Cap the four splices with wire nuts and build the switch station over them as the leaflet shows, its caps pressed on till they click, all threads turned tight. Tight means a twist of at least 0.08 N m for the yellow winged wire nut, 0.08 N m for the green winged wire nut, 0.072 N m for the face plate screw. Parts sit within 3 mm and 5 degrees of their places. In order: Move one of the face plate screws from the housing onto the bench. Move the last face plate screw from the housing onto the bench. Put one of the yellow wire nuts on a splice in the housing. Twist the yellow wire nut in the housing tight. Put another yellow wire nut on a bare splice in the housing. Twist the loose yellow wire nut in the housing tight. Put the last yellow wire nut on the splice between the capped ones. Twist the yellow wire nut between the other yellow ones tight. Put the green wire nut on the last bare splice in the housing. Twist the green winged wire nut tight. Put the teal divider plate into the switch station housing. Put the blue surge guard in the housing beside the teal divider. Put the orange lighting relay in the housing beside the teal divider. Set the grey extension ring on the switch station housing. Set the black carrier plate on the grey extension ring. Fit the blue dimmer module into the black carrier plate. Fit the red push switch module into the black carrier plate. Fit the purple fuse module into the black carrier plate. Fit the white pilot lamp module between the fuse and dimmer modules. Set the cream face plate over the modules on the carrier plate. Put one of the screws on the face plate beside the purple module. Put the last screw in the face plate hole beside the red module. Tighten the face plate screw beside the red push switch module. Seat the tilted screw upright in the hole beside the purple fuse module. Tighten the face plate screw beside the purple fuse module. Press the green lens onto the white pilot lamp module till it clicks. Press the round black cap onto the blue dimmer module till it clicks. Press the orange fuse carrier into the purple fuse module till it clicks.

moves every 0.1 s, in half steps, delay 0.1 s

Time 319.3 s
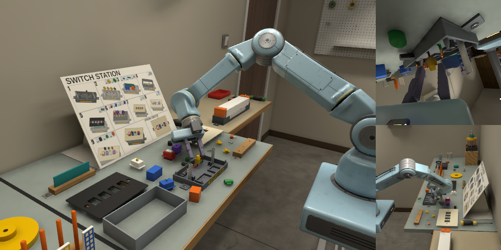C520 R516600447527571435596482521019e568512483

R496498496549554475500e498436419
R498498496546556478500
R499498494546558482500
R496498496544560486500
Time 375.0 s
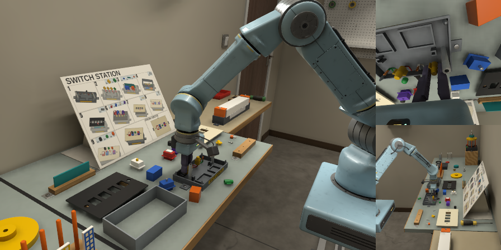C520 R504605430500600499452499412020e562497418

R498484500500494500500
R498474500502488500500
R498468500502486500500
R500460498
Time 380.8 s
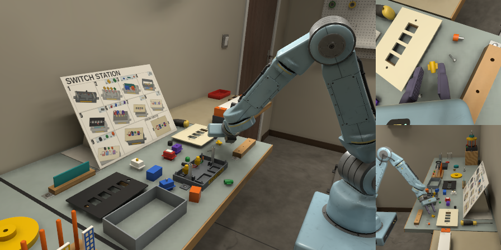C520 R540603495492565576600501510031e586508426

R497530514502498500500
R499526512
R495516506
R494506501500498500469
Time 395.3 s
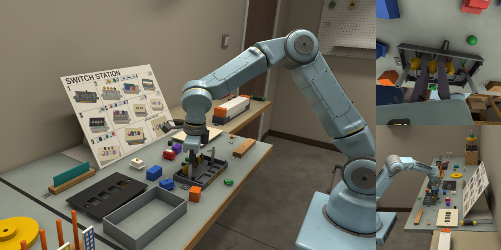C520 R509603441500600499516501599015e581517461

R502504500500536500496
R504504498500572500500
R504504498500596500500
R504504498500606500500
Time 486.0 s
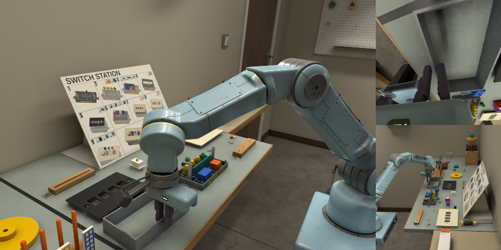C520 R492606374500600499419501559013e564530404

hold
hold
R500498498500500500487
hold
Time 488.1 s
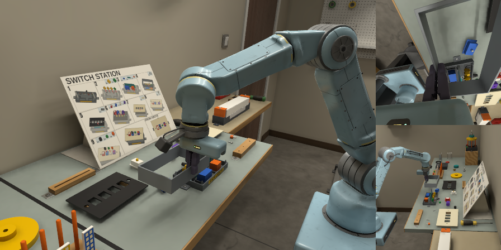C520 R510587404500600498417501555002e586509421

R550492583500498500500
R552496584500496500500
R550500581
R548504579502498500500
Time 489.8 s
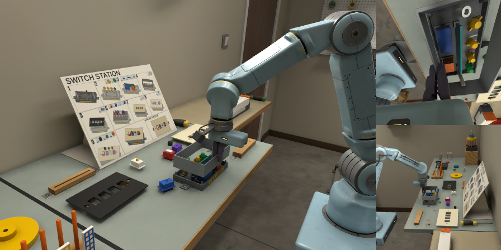C520 R527597433499600500415499553002e597503430

R500514502
R500512500
R500514500
R500516500
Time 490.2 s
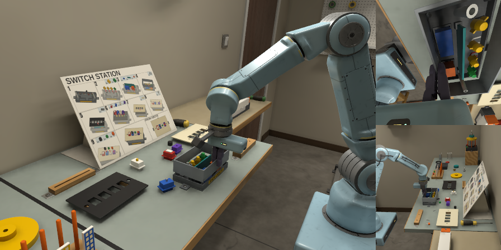C520 R526600433499600500415499553002e595503431

R500510500
hold
hold
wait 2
R500500500500500500510
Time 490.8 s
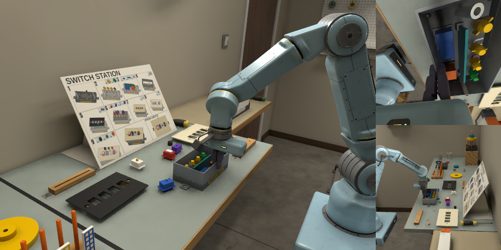C520 R526601433499600500415499553002e595504431

R500500500500500500507
hold
hold
R500494500
R500484500
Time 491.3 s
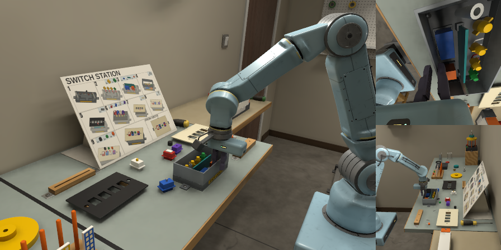C520 R526601433499600500415499553013e595504431

R500474502
R498466502
R486466497502494500500
R467474487502486502500
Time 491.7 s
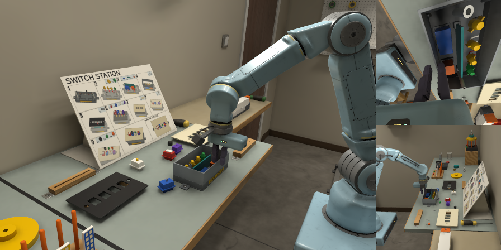C520 R526595433499600500415499553013e597503430

R442484474504472504504e468512501
R419488466507454507500
R405494462511440509500
R401498460513436509500
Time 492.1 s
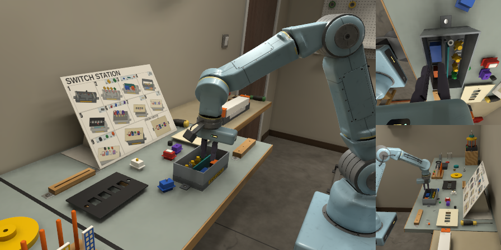C520 R512592427495600503404494528017e587507430

R402498458513434509500
R402502458515434508500
R402504458517434508500
R402506458519436508500
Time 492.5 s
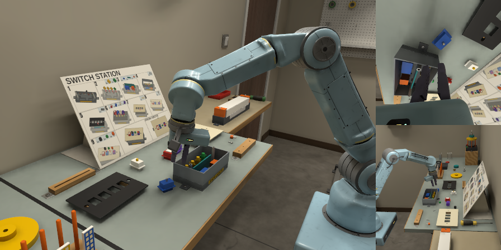C520 R491592418486599509403488478017e573517426

R401508460520436506500
R402514458522436504500
R403520460522440504500
R406524459522442502500
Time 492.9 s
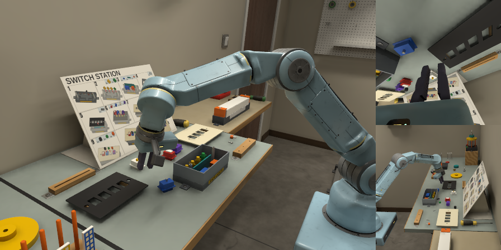C520 R470594409477596515425491435017e558532421

R419532466518454502500
R442538476512472501500
R467532487506486503500
R487516493
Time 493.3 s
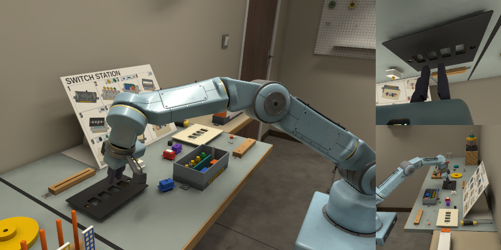C520 R455601403471594518447500415017e548548415

hold
R500500500500500500500
hold
hold
R500514502
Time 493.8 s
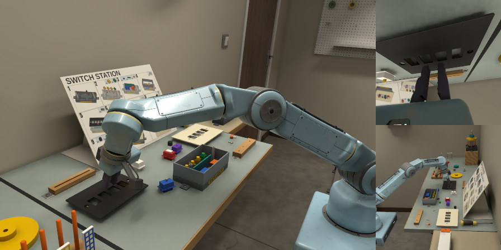C520 R454602402470594518448500415017e548549415

R498526502
R498534500500500498500
R500530500
R500518500
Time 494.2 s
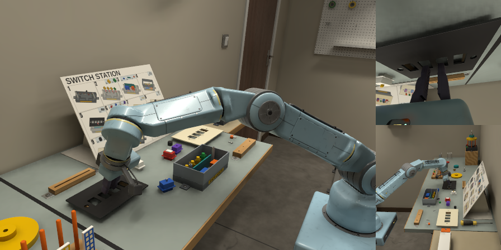C520 R454608402471594518448500415017e547550415

hold
hold
R500500500500500500483
hold
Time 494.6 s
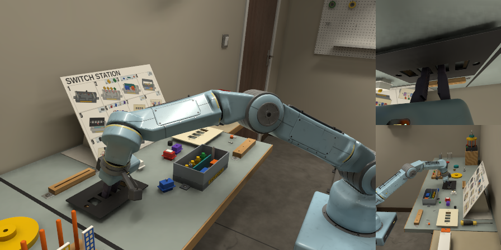C520 R454609402471594518448500415014e547551415

hold
hold
R500498500
R500490500
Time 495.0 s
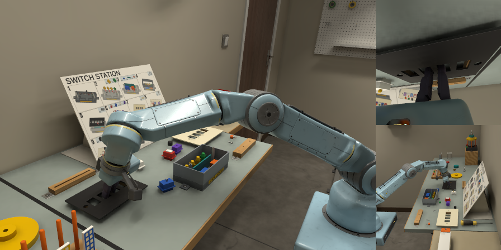C520 R454609402471594518448500415010e547551415

R502478500
R510464505
R521454512
R544452524
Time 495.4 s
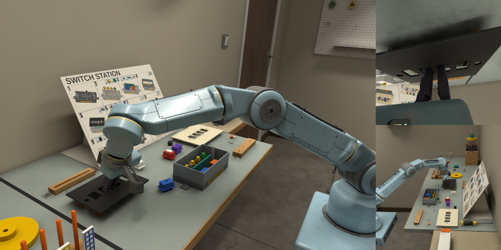C520 R456602404471594518448500415010e549546416

R563454536
R576462544
R582472546e568416543
R586478547
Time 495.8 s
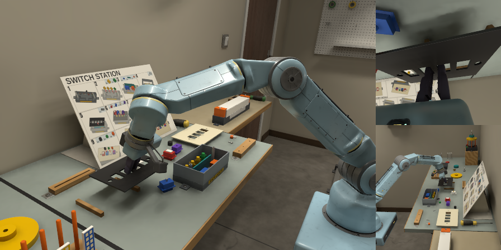C520 R471594412471594518448500415010e563526424

R588482549
R588488549
R588492549500502498500
R588494549
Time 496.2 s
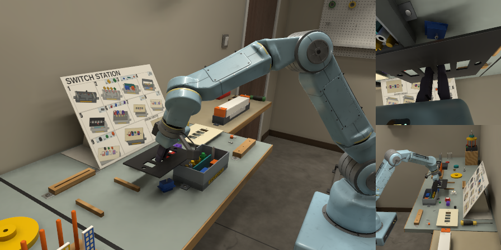C520 R490591423471594518448500415010e579512430

R588498549
R588502549
R584506546
R570510539
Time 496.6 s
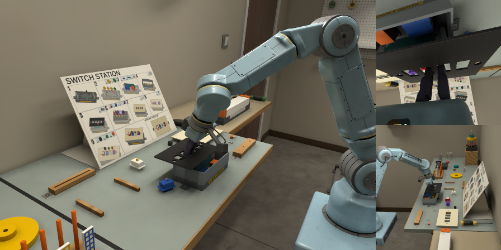C520 R509591434471594518447500415010e595504434

R553514529
R529512515
R510504505
hold
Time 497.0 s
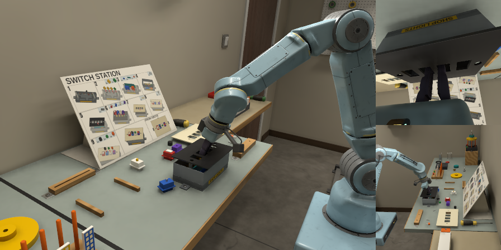C520 R516594438471594518447500415010e600502435

hold
hold
R496506502
R494512501502500502500
R496512502
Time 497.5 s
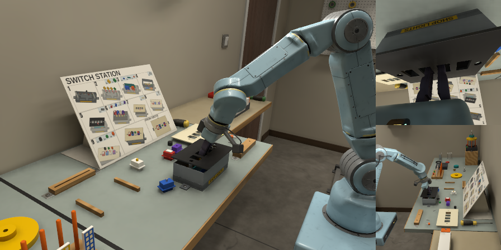C520 R515595438471594519447501415010e599502435

R500508502
R498504504
R496502502
R496500500
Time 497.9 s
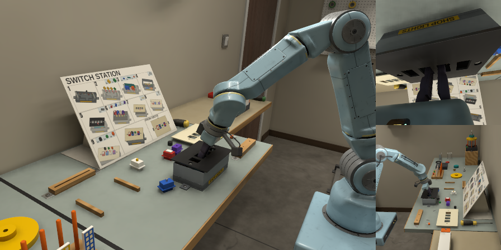C520 R515596438471594519447501415010e598502435

R498502496
R500502496
R504500498
R504500500
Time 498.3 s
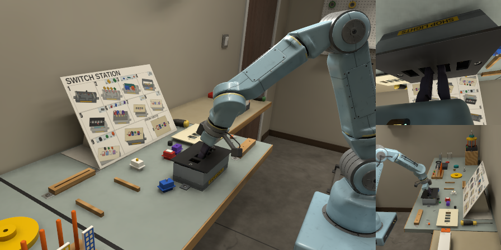C520 R515596438471594519447501415010e598502434

R502500504
R500500504
R498500504
R498504502
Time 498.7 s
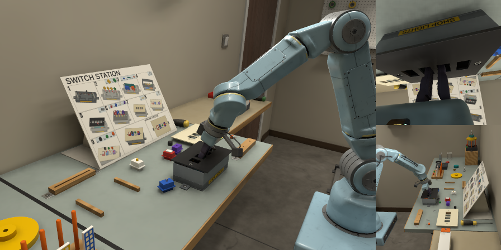C520 R515596438471594519447500415010e598502435

R500508498500500500500
hold
hold
hold
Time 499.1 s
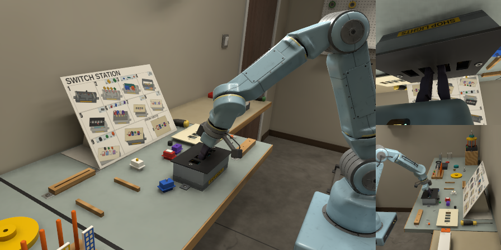C520 R515597438471594519447500415010e597502435

hold
hold
R500502500500500500510
R500502500500500500506
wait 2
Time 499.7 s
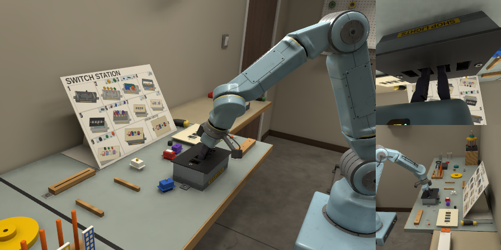C520 R515598438471594519447500415016e597503435

R500492500
R498482500
R498472498
R498468498
